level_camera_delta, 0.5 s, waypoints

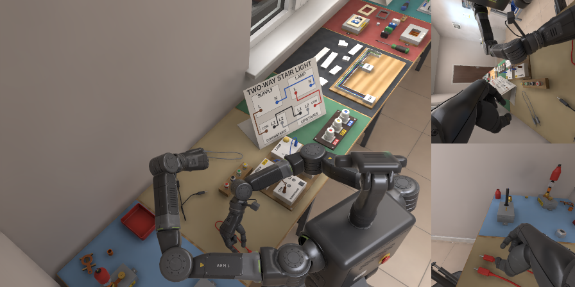R 47 1321 566, 33 84 -44, -80 0 -61, 10, tips 15 29 124, 15 65 126, 6 43 74, -10 40 66, -22 39 60. L -101 1099 802, -6 76 64, -100 0 -10, 10, tips 15 -29 124, 15 -65 125, 6 -44 74, -10 -40 66, -22 -39 59. Base. Camera 1379, -2 78 63, 100 3 0

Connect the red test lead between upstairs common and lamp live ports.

R522546479499495499499t500499500i500500500m500501500r500500500l500500500 L500500500500500500501t500501500i499499500m500500500r500501499l500500500
